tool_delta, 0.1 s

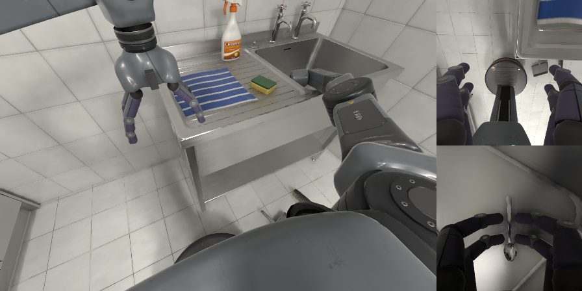R 458 667 761, 23 97 4, -57 17 -81, 18, tips 22 -19 156, 22 18 156, -22 19 156, -22 -19 156. L -134 285 304, 0 100 0, 91 0 41, 151, tips 22 88 176, 22 -88 176, -22 -88 176, -22 88 176. Camera 1291, 0 78 62, 100 0 0

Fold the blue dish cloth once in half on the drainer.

R500504505499501499499t500500500i500500500m500500500r500499500 L501501498500500500500
